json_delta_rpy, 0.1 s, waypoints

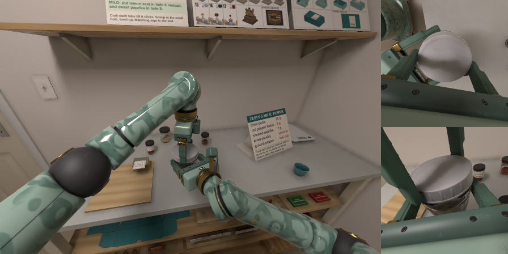R 550 -37 170, 90 39 -17, 40 -92 0, 84. L 550 -39 210, 0 1 -100, 97 -25 0, 89. Base. Camera 171 -11 506, 87 -10 -48, -12 -99 0

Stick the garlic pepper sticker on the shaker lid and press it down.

{"right": {"position": {"x": 0.0, "y": 0.9, "z": 0.2}, "rotation": {"roll": 0.6, "pitch": -0.3, "yaw": 0.7}, "grip": 0.67}, "left": {"position": {"x": 0.0, "y": 0.9, "z": 0.2}, "rotation": {"roll": 0.0, "pitch": 0.2, "yaw": 0.0}, "grip": 1.00}, "base": {"forward": -0.3, "left": -0.2, "turn_left": 0.0}}
